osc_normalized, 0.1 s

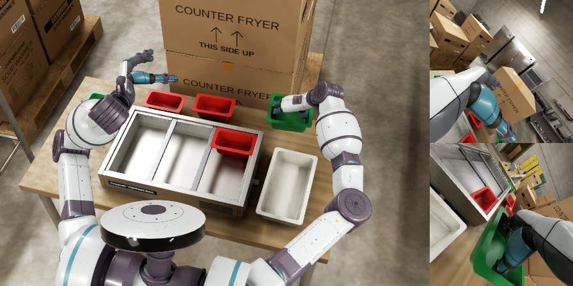R 955 -225 184, 39 2 -92, -5 100 0, 91, tips 15 9 156, 32 124 153, 5 117 158. L 621 160 651, 75 -63 -20, -63 -77 8, 119, tips 21 13 152, 30 -130 154, 6 -130 154. Base. Camera -391 -318 1678, 59 18 -78, 28 -96 -2

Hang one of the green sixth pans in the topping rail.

[-0.057, 0.131, 0.000, 0.000, 0.000, -0.008, -1.00, 0.000, 0.000, 0.000, 0.000, 0.000, 0.000, 0.000, 0.000, 0.000, 0.000, 0.000, 0.000, 0.000, 0.000, 0.000, -1.00, 0.000, 0.000, 0.000, 0.000, 0.000, 0.000, 0.000, 0.000, 0.000, 0.000, 0.000, 0.000]
